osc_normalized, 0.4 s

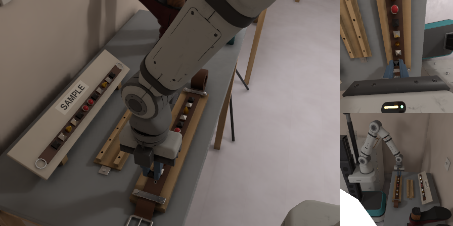R 450 -108 56, 1 0 -100, -100 10 -1, 15. Camera 329 241 586, 17 -70 -70, -97 -24 1

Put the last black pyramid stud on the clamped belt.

[-0.033, 0.014, -0.100, 0.000, 0.000, 0.000, 1.00]
